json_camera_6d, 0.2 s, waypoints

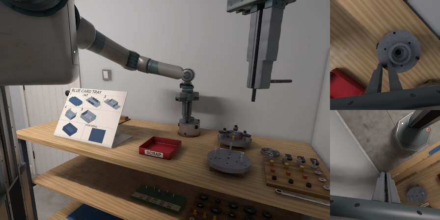R 155 -48 315, -1 98 21, -42 -20 89, 4. L 123 61 1094, -1 98 21, 90 -8 43, 16. Base. Camera 390, 1 -98 -21
{"right": {"position": [0.155, -0.048, 0.315], "rotation": [-0.909, 0.076, -0.410, -0.417, -0.198, 0.887], "gripper": 0.004}, "left": {"position": [0.123, 0.061, 1.094], "rotation": [-0.441, -0.198, 0.875, 0.897, -0.082, 0.434], "gripper": 0.016}, "base": [0.000, 0.000, 0.000]}

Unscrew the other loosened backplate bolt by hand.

{"right": {"position": [0.155, -0.048, 0.315], "rotation": [-0.909, 0.076, -0.410, -0.417, -0.197, 0.887], "gripper": 0.000}, "left": {"position": [0.123, 0.061, 1.094], "rotation": [0.176, -0.209, 0.962, 0.984, 0.052, -0.168], "gripper": 0.016}, "base": [0.000, 0.000, 0.000]}
